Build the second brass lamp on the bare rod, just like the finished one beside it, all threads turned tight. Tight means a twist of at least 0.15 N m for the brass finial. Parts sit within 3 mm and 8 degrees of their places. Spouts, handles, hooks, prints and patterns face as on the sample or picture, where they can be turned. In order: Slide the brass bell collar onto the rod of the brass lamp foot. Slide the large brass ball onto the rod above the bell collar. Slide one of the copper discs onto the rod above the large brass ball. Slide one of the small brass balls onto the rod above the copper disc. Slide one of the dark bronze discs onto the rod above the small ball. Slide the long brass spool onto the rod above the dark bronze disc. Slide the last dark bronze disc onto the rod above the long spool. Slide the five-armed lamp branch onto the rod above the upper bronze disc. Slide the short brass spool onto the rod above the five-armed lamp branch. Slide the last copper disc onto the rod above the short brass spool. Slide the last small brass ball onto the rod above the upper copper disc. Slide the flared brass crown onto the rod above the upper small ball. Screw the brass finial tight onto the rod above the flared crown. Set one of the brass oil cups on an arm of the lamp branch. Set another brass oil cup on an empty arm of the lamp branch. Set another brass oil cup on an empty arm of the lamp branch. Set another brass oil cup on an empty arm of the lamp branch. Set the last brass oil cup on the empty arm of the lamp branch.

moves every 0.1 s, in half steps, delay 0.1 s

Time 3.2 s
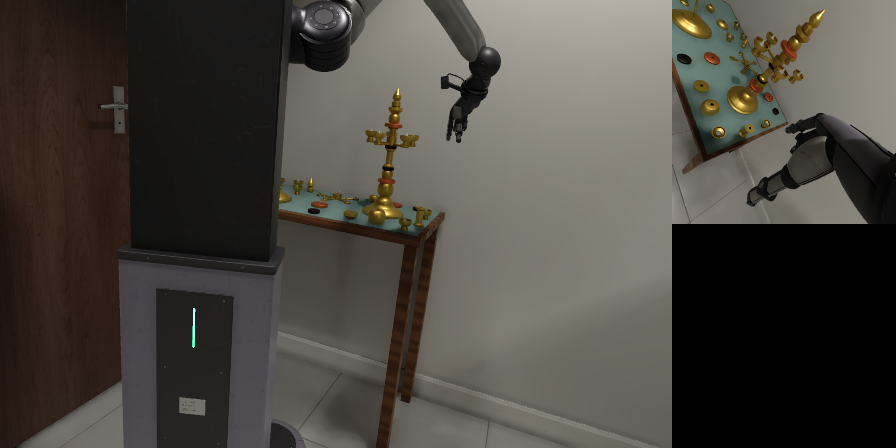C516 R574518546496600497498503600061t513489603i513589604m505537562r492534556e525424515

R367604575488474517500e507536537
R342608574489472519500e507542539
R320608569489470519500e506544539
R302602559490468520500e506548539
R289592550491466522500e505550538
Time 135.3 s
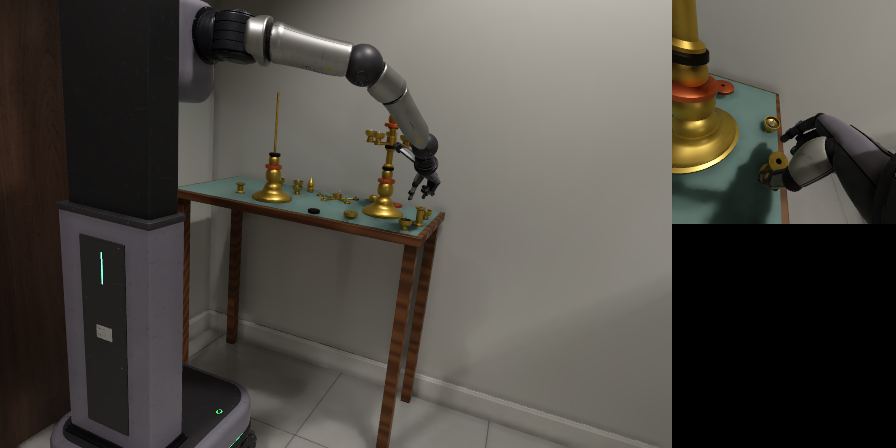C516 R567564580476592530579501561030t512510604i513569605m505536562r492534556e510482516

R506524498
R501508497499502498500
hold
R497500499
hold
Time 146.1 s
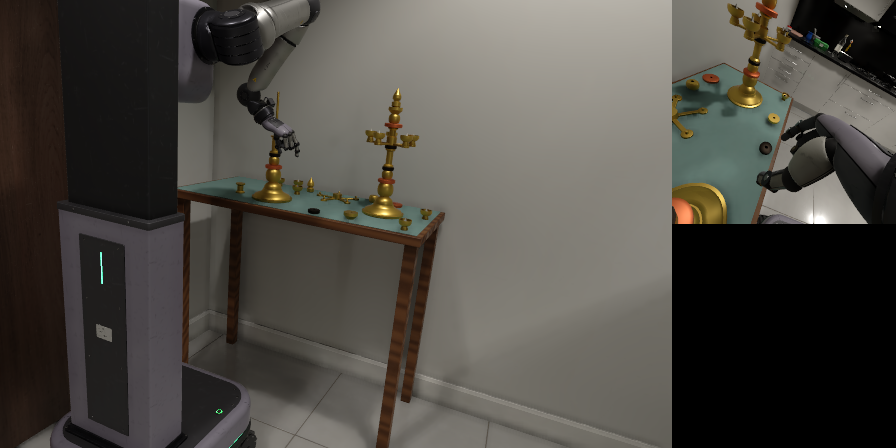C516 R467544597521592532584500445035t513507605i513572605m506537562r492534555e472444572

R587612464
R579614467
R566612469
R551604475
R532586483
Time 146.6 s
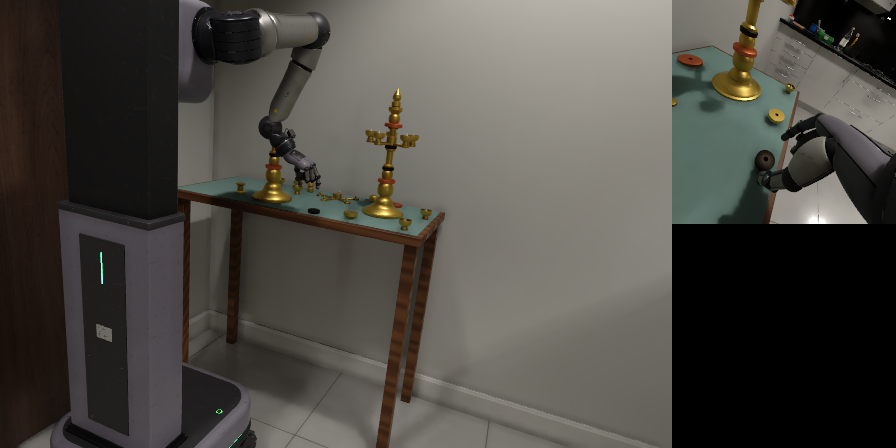C516 R484566590521593532584500445035t513507605i513572605m506537562r492534555e479459573

R518564490
R507538495500500500500
hold
hold
hold
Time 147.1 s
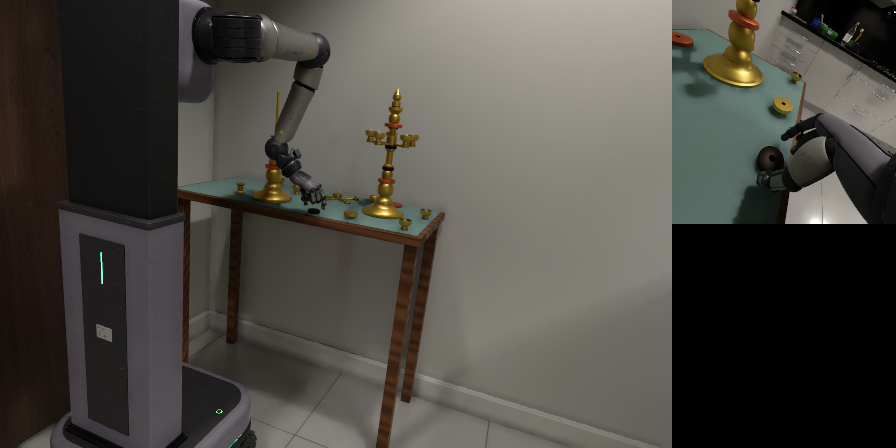C516 R489579588521593532584500445035t513507605i513572605m506537562r492534555e480470575

hold
R498506501t500502500i500498500
R497514502t500507500i500494500r500500499
R497518502t500502500i500498500r499500500
R497520499t500505500i500495500r500500499
R497518499t500502500r500500501
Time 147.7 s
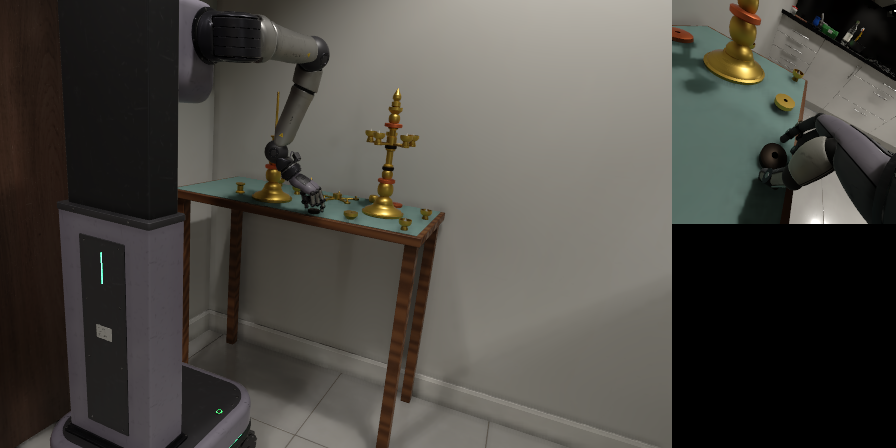C516 R489581588521593532584500445029t513511605i513568605m506537562r491534555e479471575

R497516499t500510500i500488500
Rt500508500i500491500
Rt500506499i501495499r500500499
Rt500511498i501491498m500500497r500500497
Rt500515497i501486497
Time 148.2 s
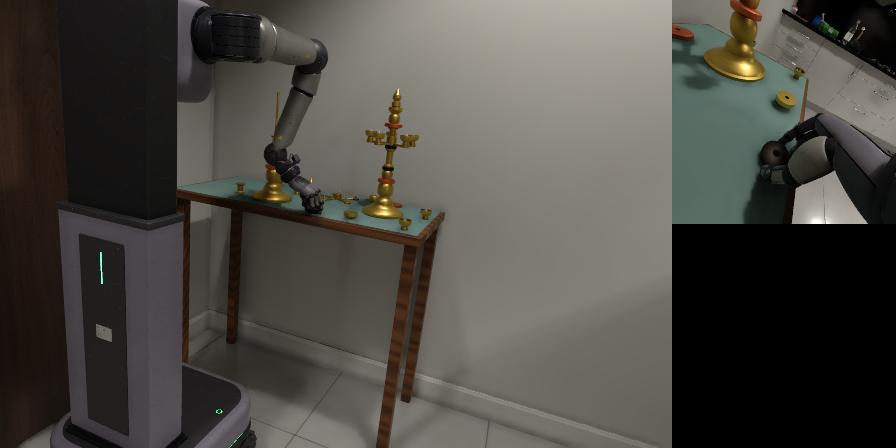C516 R488582588521592532584500445022t514515605i513562605m506537562r492534555e479473575

Ri501487497r500500497
Rt499517497i501485497m500500497
Rr500500498
Rm500500497r500500498
R500504500i502484496m500500497r500500498
R494480502
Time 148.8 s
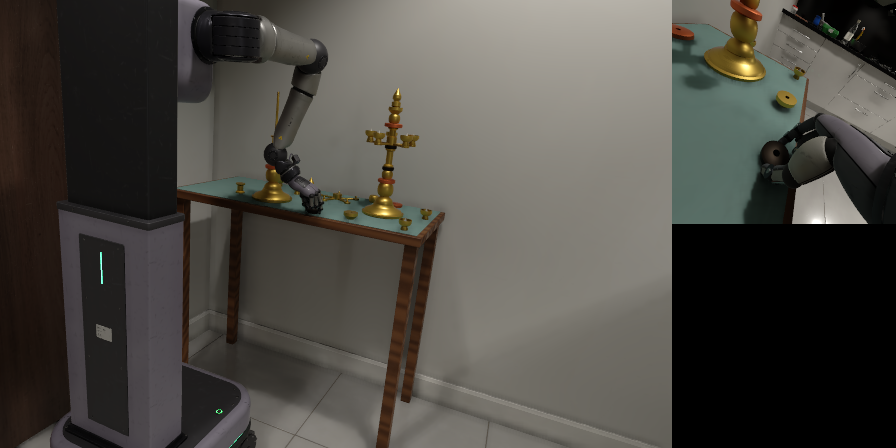C516 R488582588521592532584500445021t514516605i513561605m506537557r492534551e479473575

R486452507t500517496m500500498r500501498
R471412515t500514497i501486497m500501498
R458382520t501509498i500491498r500501498
R447366522t501509499i500492499r500501499
R445362523t502510498i501490498r500501499
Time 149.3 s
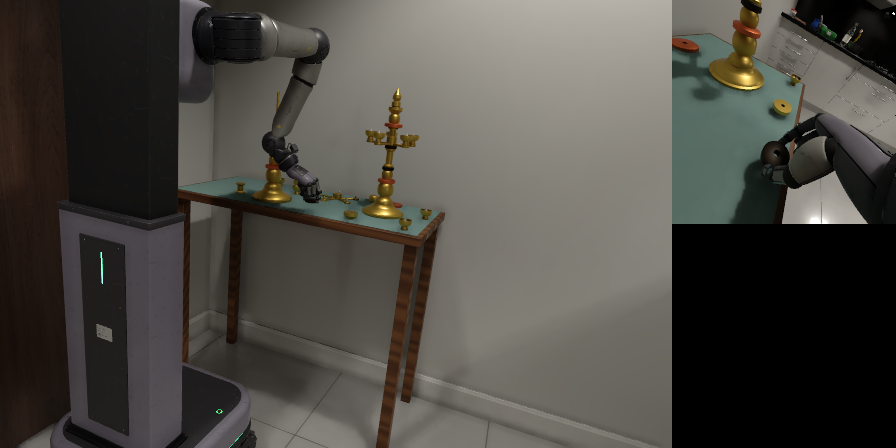C516 R485572590520593532584500445021t512516604i513561605m506538553r492535548e479464575

R443362527499498498500t502512498i502488498r500501499
R444362529t502514497i502486497
R446362530500494500500t501515497i502485496
R449360528500492500500t501517497i502483496
R453358527500490500500
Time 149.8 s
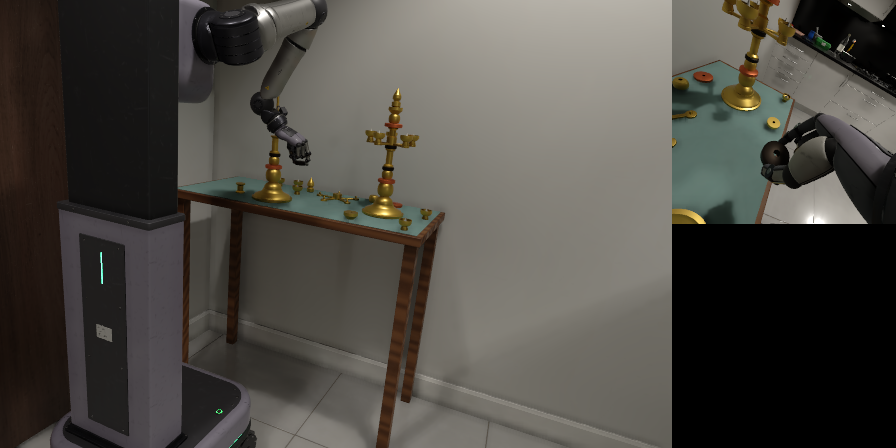C516 R474545596520593532584500446021t513516604i512561605m506538553r492536547e475443570

R459358526500488500500t502517496i502484496
R462356526500486500500
R463356528500482500500
R462358533500480500500
R461362539500478500500
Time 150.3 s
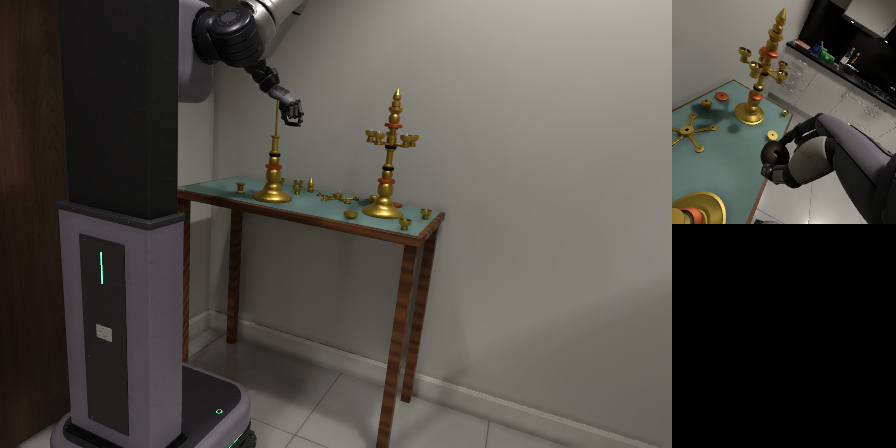C516 R466516601517593533589500454020t513517605i512561605m506538553r492536547e473426557

R457372554500474500500
R450388569500468500500
R449420584500464500500
R449454591500464500500
R458490580500472500500
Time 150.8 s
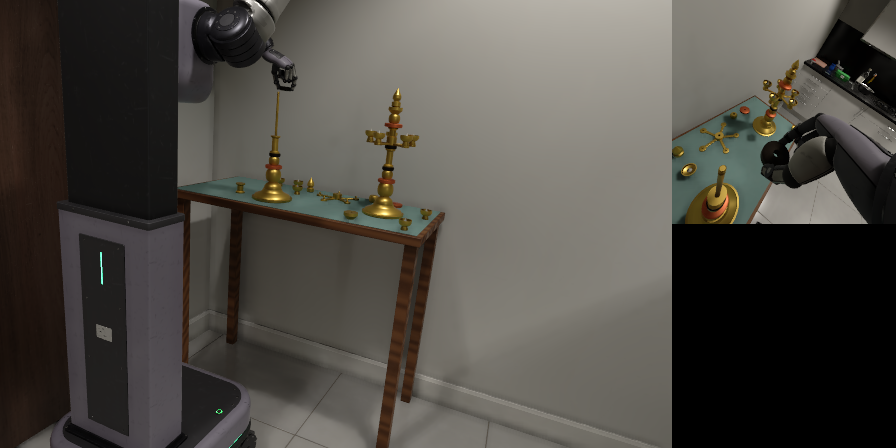C516 R458492613510593536596500471020t513517604i512561605m506538553r492536547e470419550

R469512560502480499500
R481516535502488499500
hold
hold
hold
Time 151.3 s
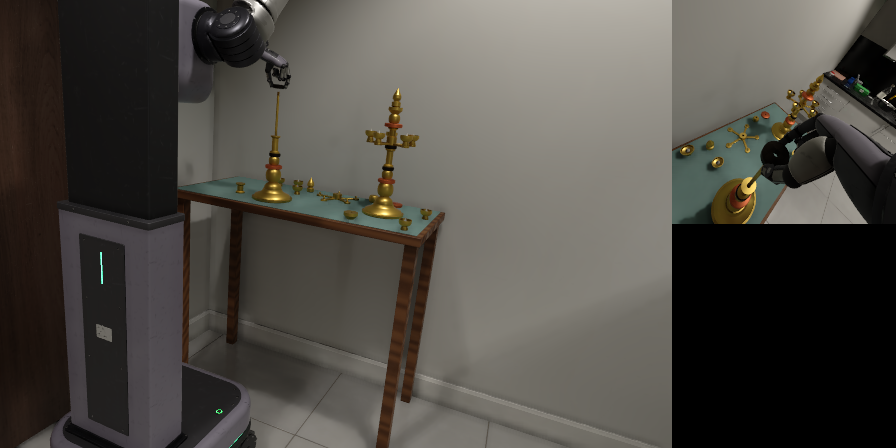C516 R452492624506593537599500485020t513517604i512561605m506538553r492536547e466421557

hold
R500502500
R501504502503500501500
R502506503504500499500
R501506502
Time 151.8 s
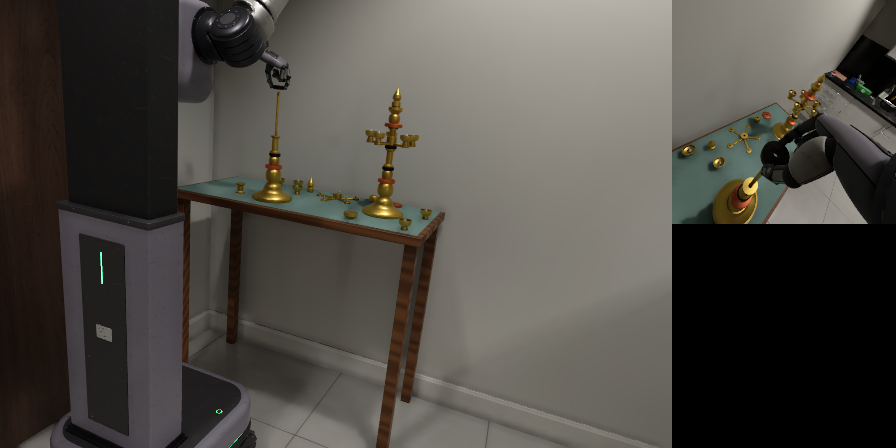C516 R452493625505592538599500485020t513517604i512561605m506538553r492536547e466421557

R500512500
R498518501
R497526499
R497538499
R500564500
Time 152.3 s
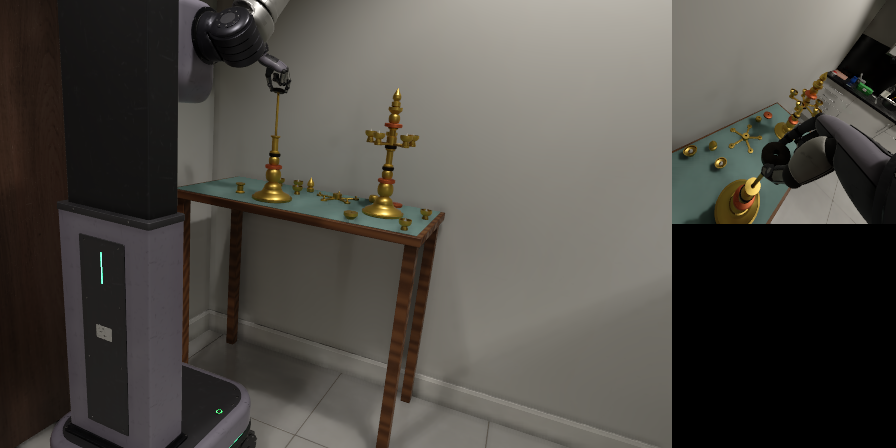C516 R452496625506592539599500485020t513517604i512561605m506538553r492536547e466422558

R501588502
R499612503
R499624503
R498620501
R498608501t502513498i502488498
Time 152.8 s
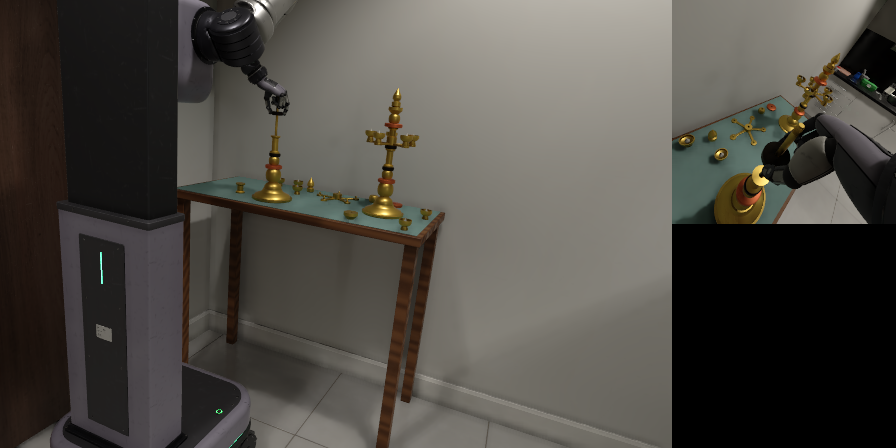C516 R452516625506592539599500485020t512516604i512561605m506538553r492536547e464429566

R498582501t501504499i501496499
R498556501t500499500i500501500
R500530500t501498500i500502500
Rt501497500i500503500
R499504498t500496500i500504500
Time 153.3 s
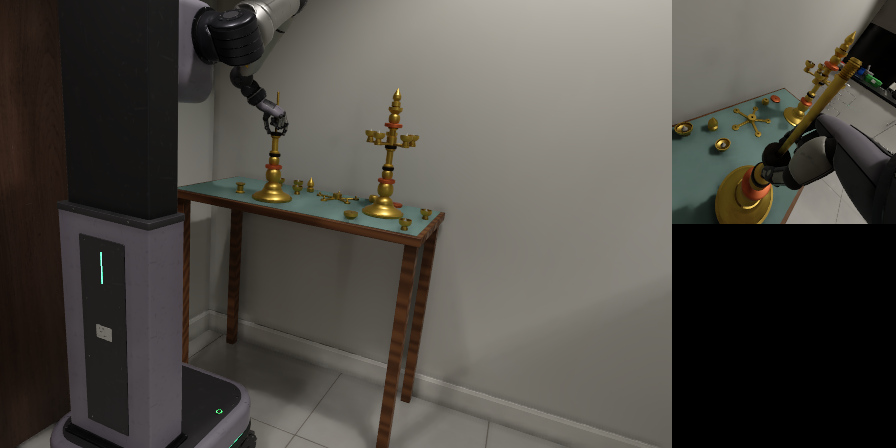C516 R452529625506592539599500485024t512514604i512563605m506538553r492536547e462437573

Rt500495500i500505500m500499504r500499504
Rt500497500m500500505r500498505
Rm500500505r500498506
R499496496i501502500m500500505r500499505
R501480480500498500500m500499504
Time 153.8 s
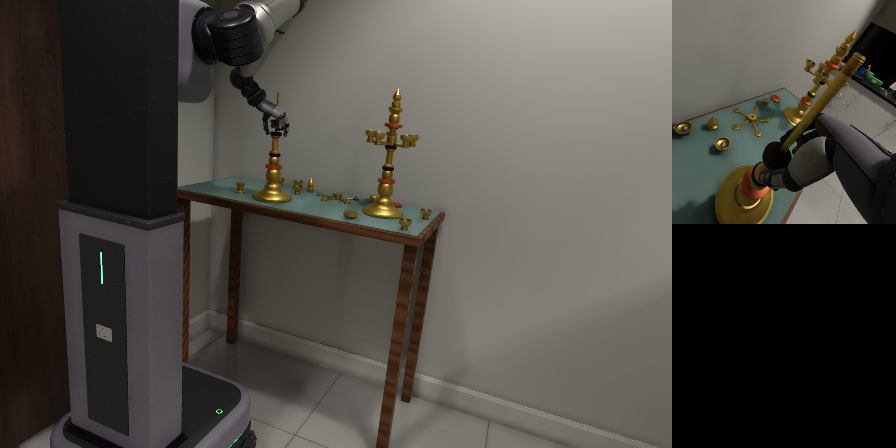C516 R452530625506592539599500485030t512510604i512568605m506538558r492534552e462438573

R510460462m500499503r500500502
R541442454500498500500
R578438458m500500501
R613454477500498500500
R631478499
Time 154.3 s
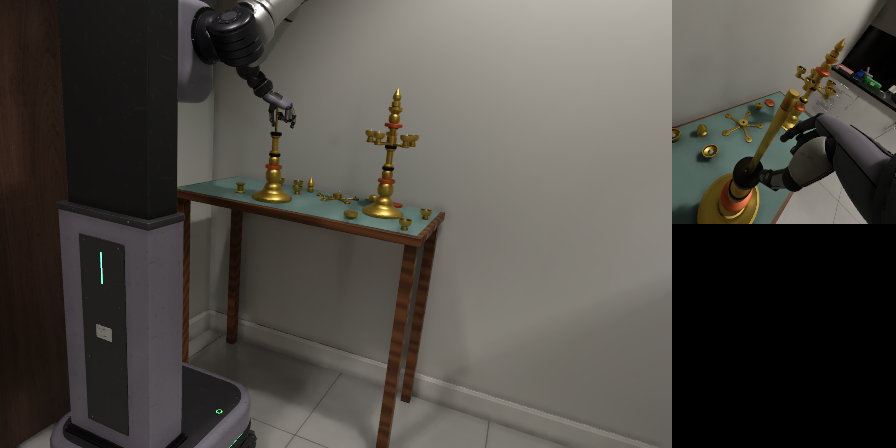C516 R460521619505592539599500487031t512510604i513569605m506537562r492534555e468431566

R632510523500498500500
R626538542499496498500
R615562557499496498500
R605580564499494498500
R594592569
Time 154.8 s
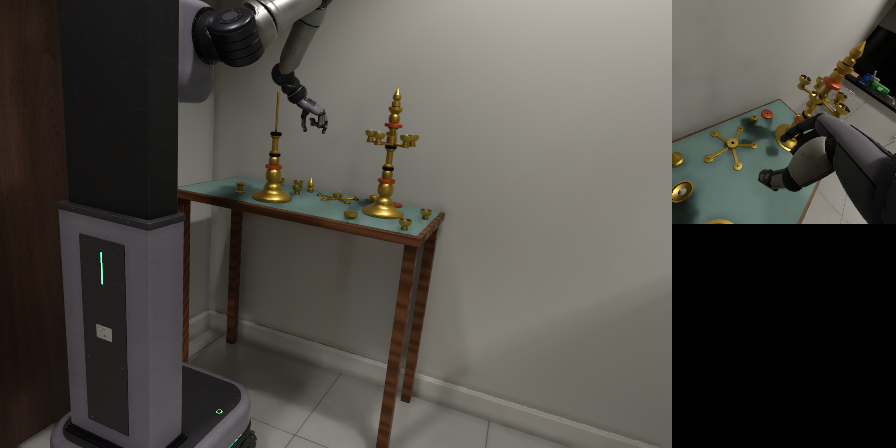C516 R485526625504592539599500489031t512510604i513569605m506537562r492534555e480434559

R583602571502494499500
R573608574502494499500
R565614572502494499500
R555620569
R544626564502496499500
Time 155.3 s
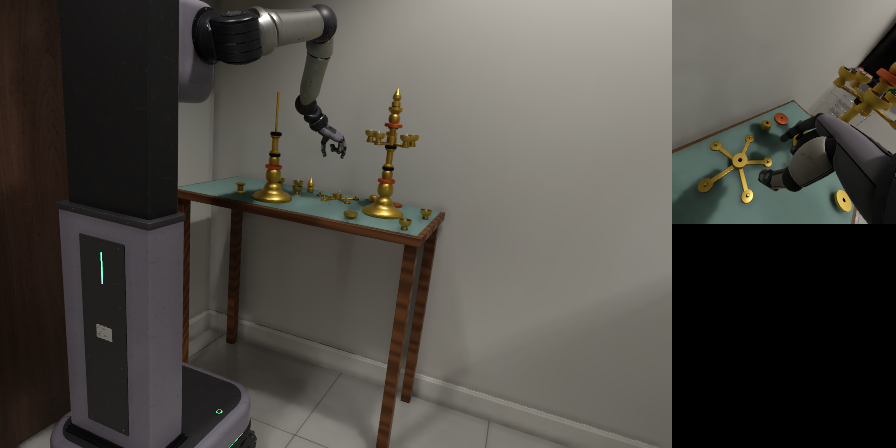C516 R502547639503592539600500492031t512510604i513569605m506537562r492534555e483453569

R530624554
R519618545
R508598533502498499500
R502576520
R497546509
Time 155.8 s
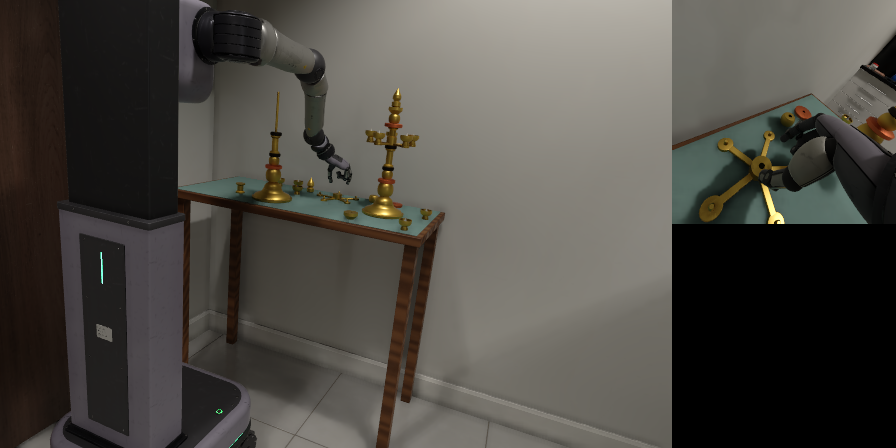C516 R508570649503592539600500494031t512510604i513569605m506537562r492534555e477479576

R495524503
hold
hold
hold
hold
hold
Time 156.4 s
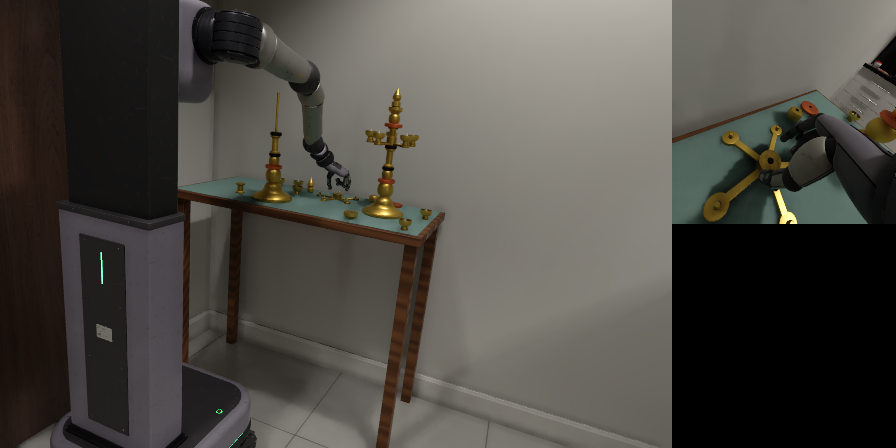C516 R508575650503592539600500494031t512510604i513569605m506537562r492534555e474487576

hold
Rt500497501i500503501m499500504
Rt500491501i502509501m499503519
Rt501485500i505515500m499522536
Rt501484498i505515498m500544537
Rt500488498i505510498m501548523
Rm501531507
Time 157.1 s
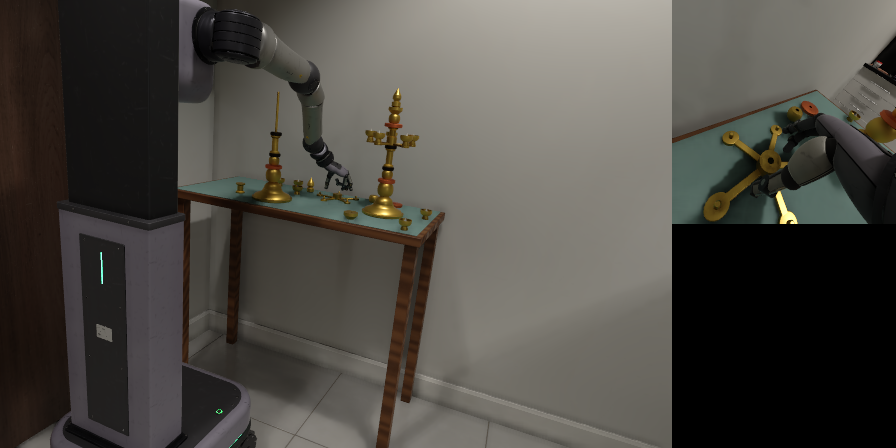C516 R508575650503592539600500494069t513494604i518586605m504565603r492534555e474487576

Rt500497499i502503499m501516500
hold
hold
hold
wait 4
R497502499t500513502i500492501m500492500
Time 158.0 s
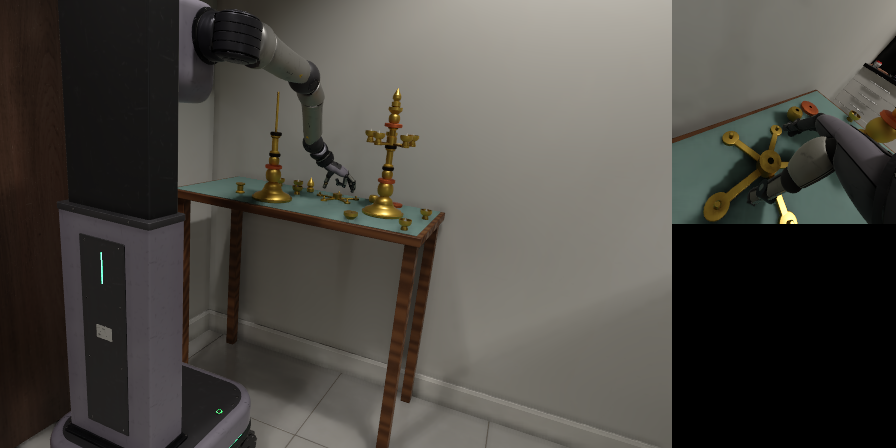C516 R508575650503592539600500494081t513489603i520588605m505590605r492534555e474487576

R497508499t500517501i500488500m500488500
R497512499t500516501i500490500m500488500
R497514499t500512500i500495498m500488500
R497516499t500507500i500493499m500488500
R497516499t500506500i500499500m500498500
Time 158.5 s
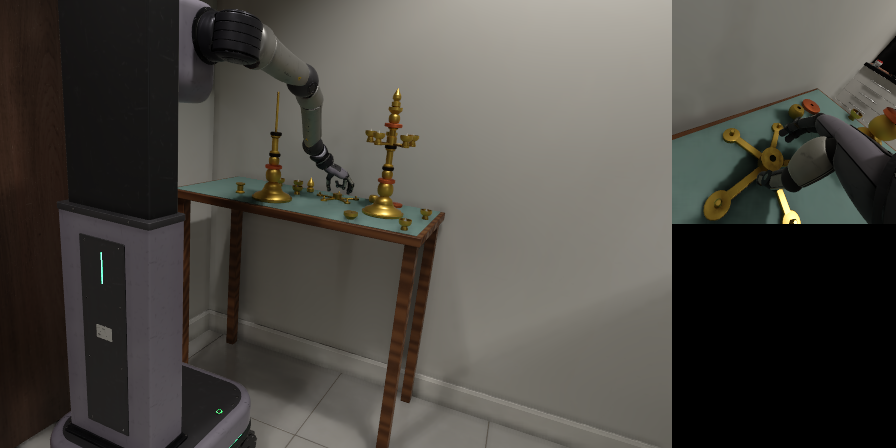C516 R508577650503592539600500494053t513508605i520575605m505574605r492534555e473489576

R497518499t500512499i500496500m500497499r500500499
R497516499t500507500i500493500m500493500r500500501
Rt500510500i500488500m500488500
Rt500508500i500488500m500489500r500500501
R499500498500500500500t500497500i500488500m500488500
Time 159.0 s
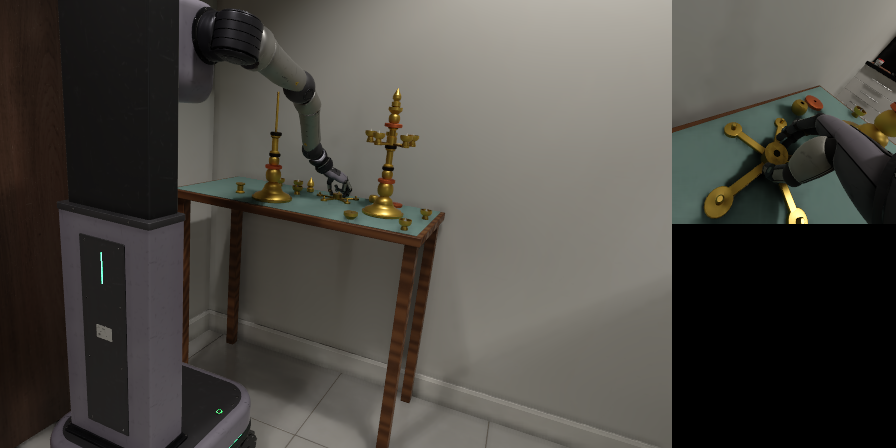C516 R507580650502592539600500494031t513519605i520563605m505562605r492534556e471494576

R499500498t500503499i500499499m500499499r500500499
Rt501512497i499498499m500497498r500500498
Rt502523493i499497498m499496497r500500497
R497494499i499494499m499493498
R496472498t502520494i499490498m500490497r500500498
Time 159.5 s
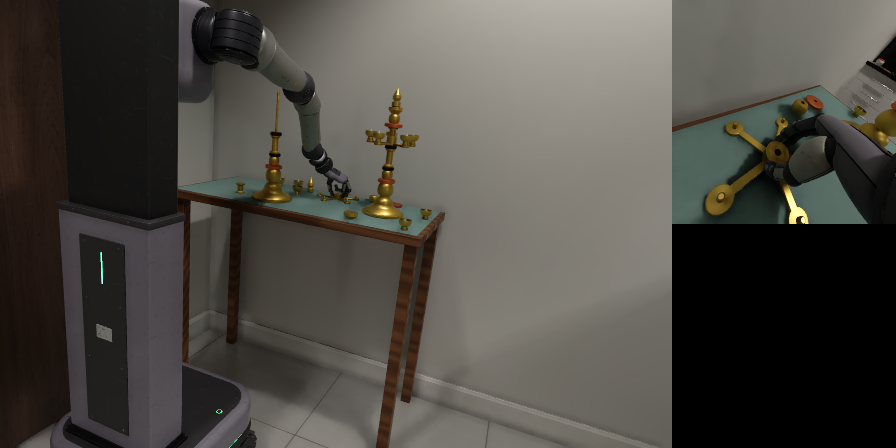C516 R507580650502592539600500494026t513522604i520561605m505561605r492534554e471494576

R492444496t501518495m500489497r500500498
R484408491r500500498
R474380484r500500498
R465364478
R458360475t502520494r500500498
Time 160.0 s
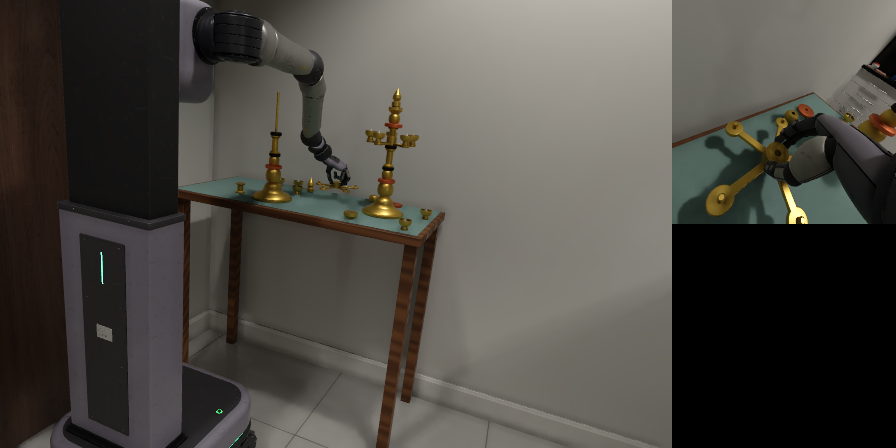C516 R505567649502592539600500494026t512522604i519560605m505560605r492534551e476480577

R453362471
R448364470
R444366466r500501498
R442366465
R439368464
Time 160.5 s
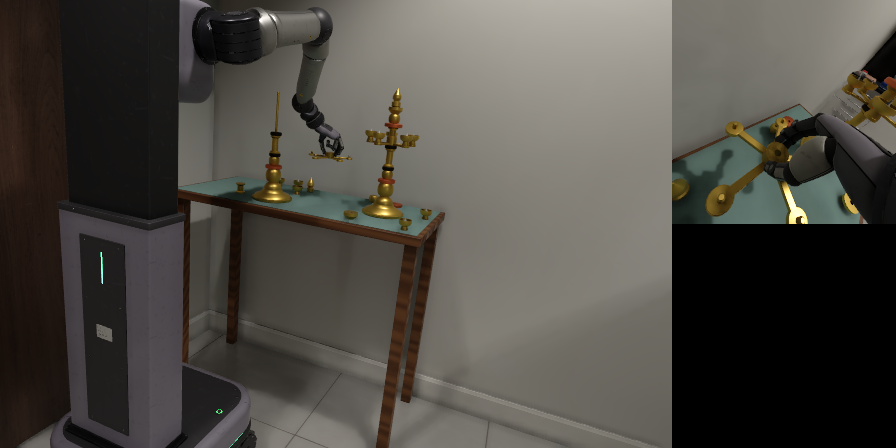C516 R496541643502592539600500494026t512522604i519560605m505560605r492534548e480454572

R436370464
R434370465r500501499
R434372465
R433372466
R433372466
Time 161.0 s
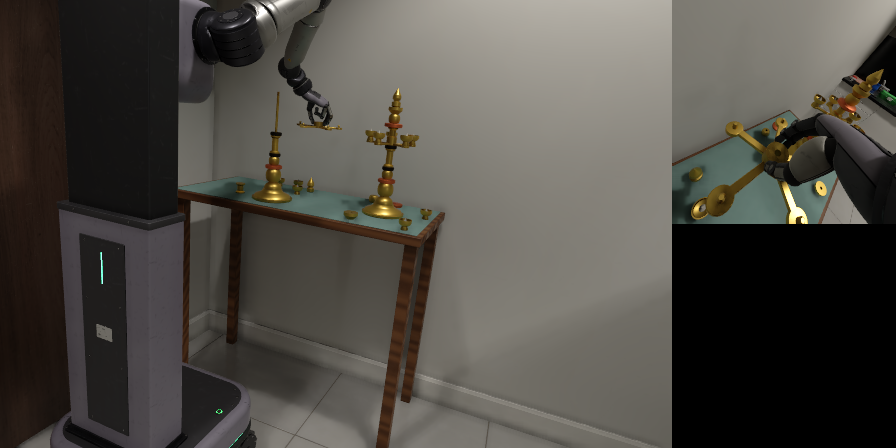C516 R484516637503592539600500494026t512522604i519560605m505560605r492536547e478435562

R428374467
R424378468
R411390467
R403408465
R397440464
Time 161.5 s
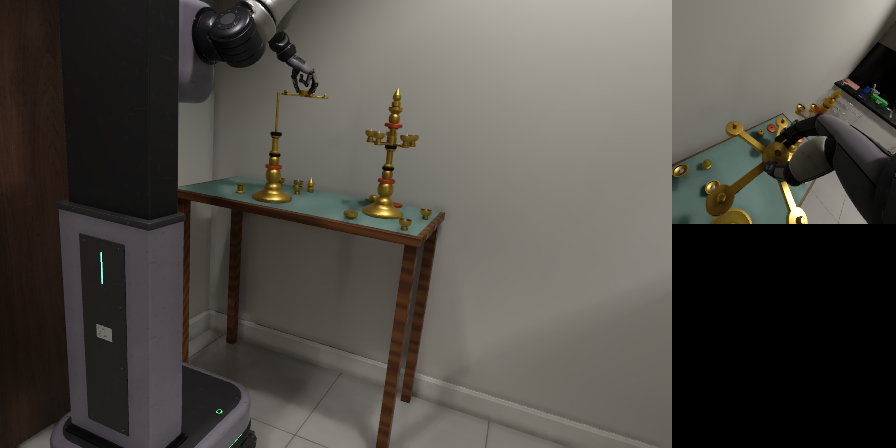C516 R469492630502592539600500494026t512522604i519560605m505560605r492536547e473423552

R398472466500498500500
R419502474
R441518482
R466518490
hold
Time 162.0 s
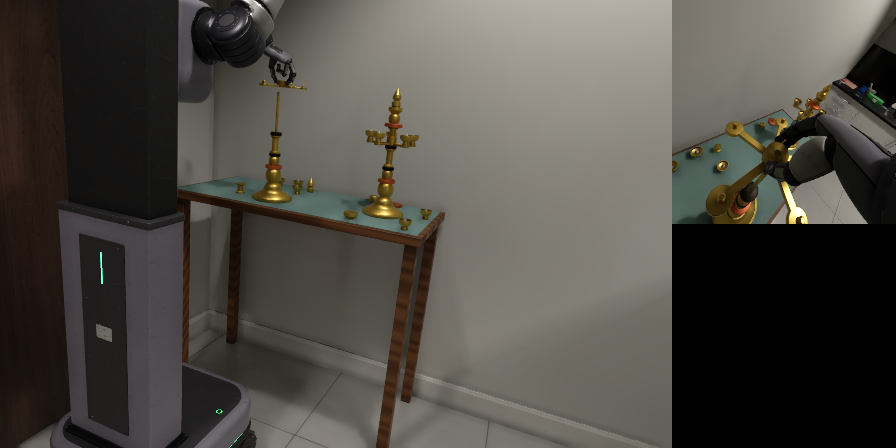C516 R453489625502592539600500495026t512522604i519560605m505560605r492536547e466418552

hold
hold
hold
R497498499498500501500
R496500498496498501500
R494504499
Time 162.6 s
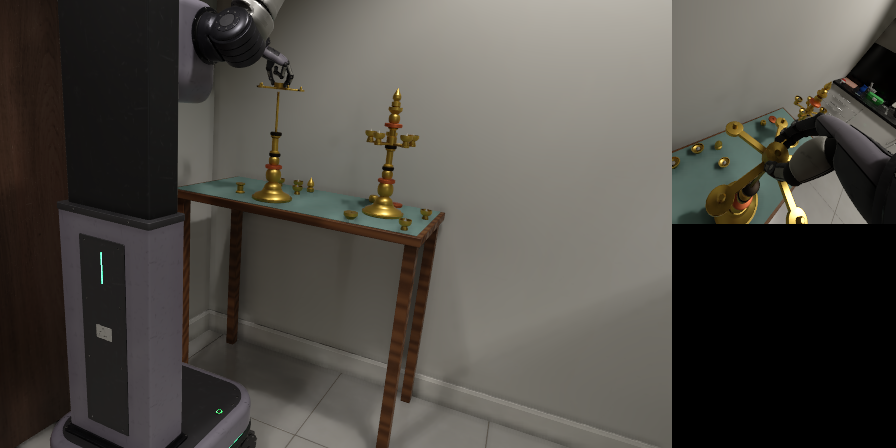C516 R452491625502592539600500495026t512522604i519560605m505560605r492536547e465418553

R494506499
R496512498
R496520498t503519494r500501500
R498536497
R499556498
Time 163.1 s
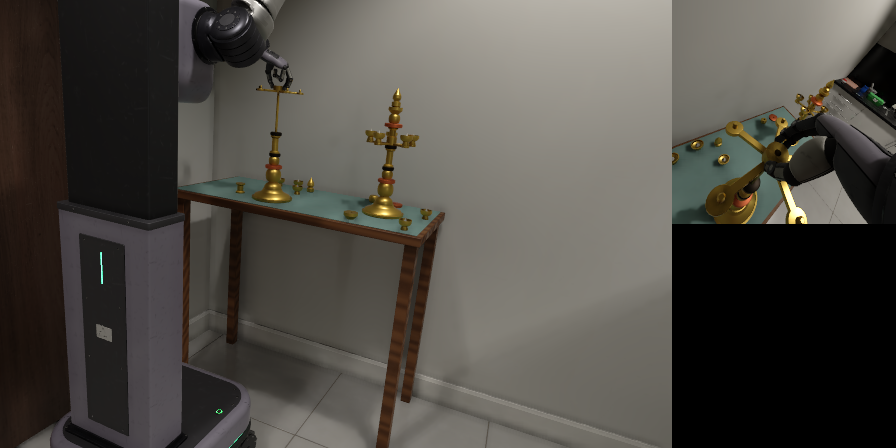C516 R451494625501593537600500496026t512522604i519560605m505560605r492536546e465419554

R499584498
R497610499
R496622498
R496616498
R498592497
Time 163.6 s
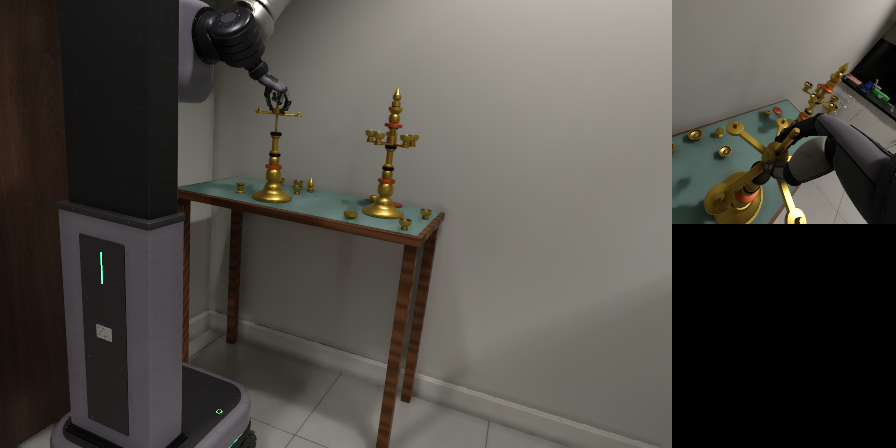C516 R451513625502593537600500496026t513522604i519560605m505560605r492537547e463425562

R498564497
R498534497
R498514497
hold
hold
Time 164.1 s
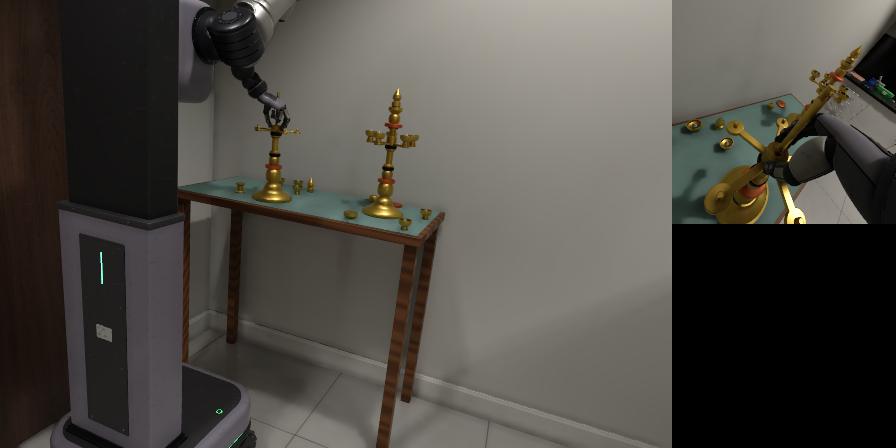C516 R451524625501593537600500496026t513522604i519560605m505560605r492537547e461431569

hold
R499498498500496500500
R499500498500494500500t501515496i500493499m500492498
Rt500505499i500498499m500497499
Rt500499500i500501500m500501500
Rt500498500i499502500m500502500
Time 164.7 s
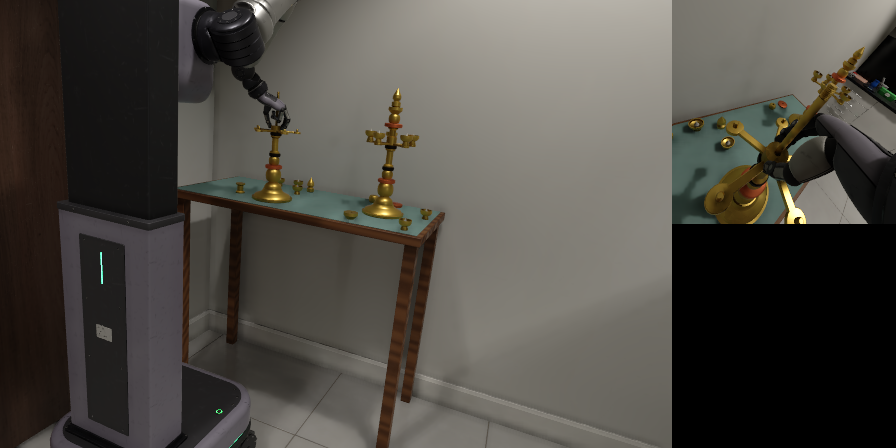C516 R451524624500593537600500498027t513521604i520560605m505560605r492537547e461431569

Rt500497500i500503500m500503500
Rt500496500i500504500m500504500
Rt500494500i500504500m500504500r500499504
Rt500496500i500502500m500502500r500497505
Rr500498506
Rt500499500r500499505
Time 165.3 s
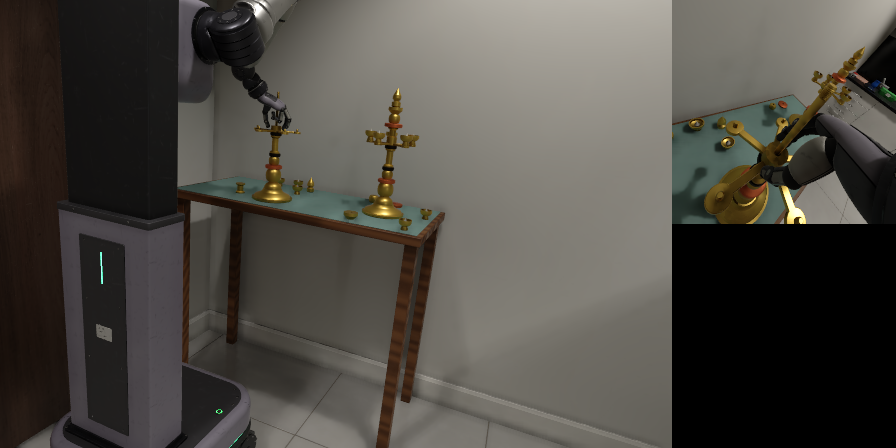C516 R451524624500593537600500499039t513514604i520565605m505566605r492534551e461431569

hold
Rr500500502
hold
Rr500500501
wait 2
R489482481t500496500i500504500m500504500
R475466461
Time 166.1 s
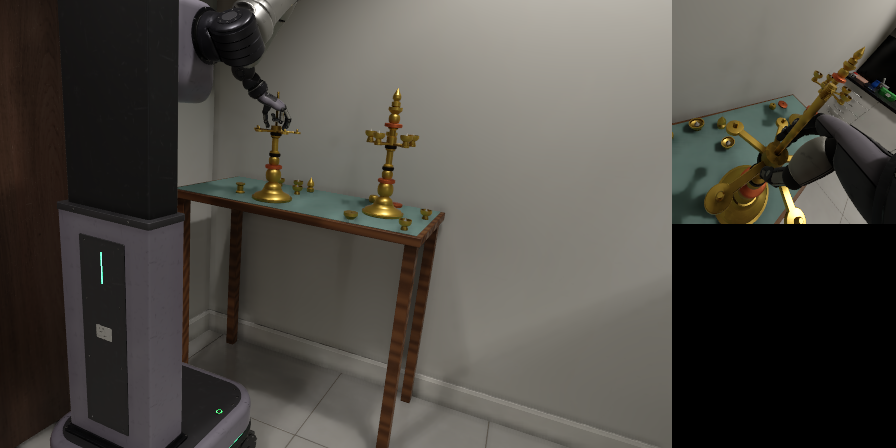C516 R451524624500593537600500499039t513514604i520565605m505566605r492534555e461431569

R443452449502496499500m500503500
R413452448503492501500
R390474467504480499500
R380504486504472499500
R382542509504472499500
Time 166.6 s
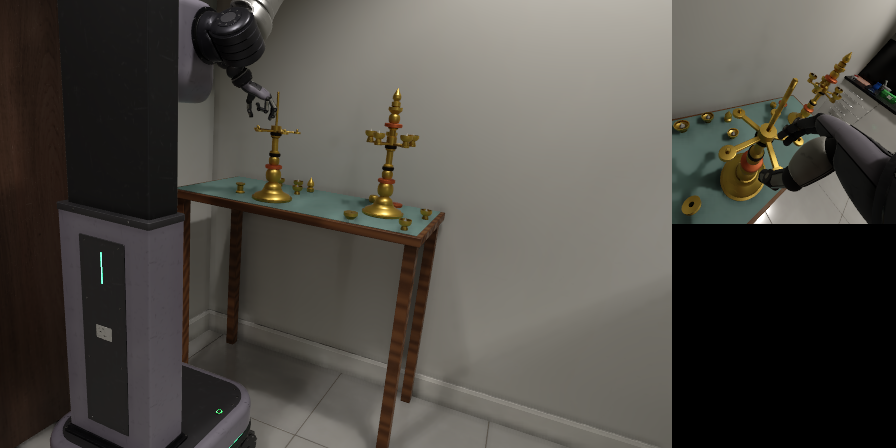C516 R438517616498592539600500505047t512510604i520569605m505569605r492534555e457425565

R389572523506476501500
R406598536504476502500e434582570
R424612545504474502500e468610573
R453624552504470502500e507632570
R481630557504464502500e527634557
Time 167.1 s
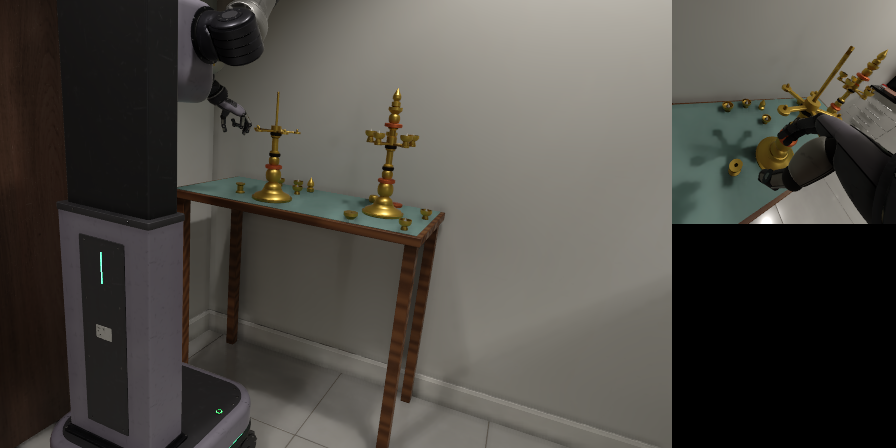C516 R418533622491591541597500523047t512510604i520569605m505569605r492534555e444436576

R507634559503458501500e543628541
R523634557503454501500e545620527
R532626553503456501500e539608517
R535616547503460501500
R531594534500468500500
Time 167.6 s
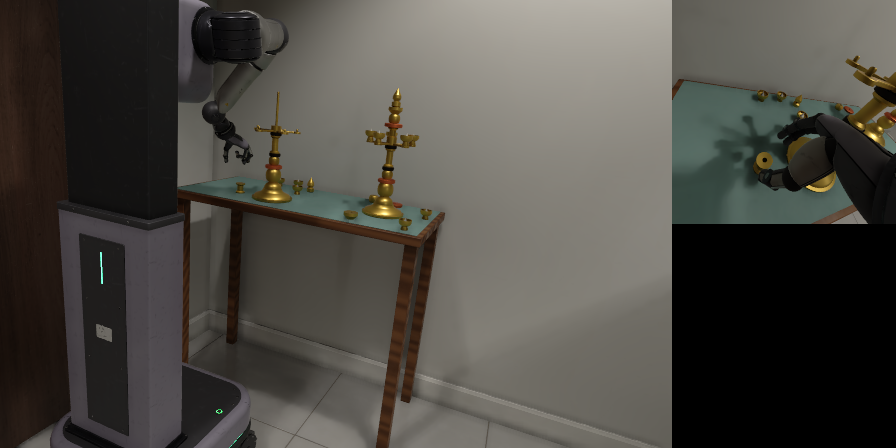C516 R419559634479590538587500549047t512510604i520569605m505569605r492534555e450462585

R524572525500476500500
R516544513
hold
hold
hold
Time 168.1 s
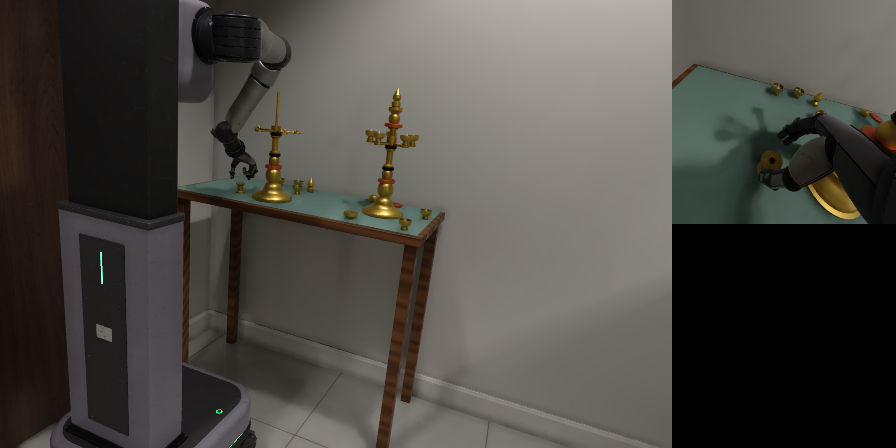C516 R422571638474590535580500560047t512510604i520569605m505569605r492534555e453472585

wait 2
Rt500497501i500503501m500496499
Rt500491501i498510501m499485491
Rt500485500i495515500m499473477
Rt500484498i494515498m500473466
Rt500488498m501484468
